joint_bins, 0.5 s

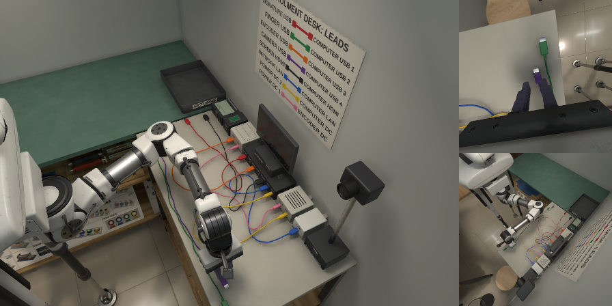R joints -25 95 82 118 -98 -85 -6, 594 -279 55, 1 -17 -98, -100 -4 0, 23. Torso joints 540. Base. Camera 444 -601 976, 30 59 -75, 89 -45 1

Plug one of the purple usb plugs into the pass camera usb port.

129 127 129 129 129 128 133 53 128 128 128 128
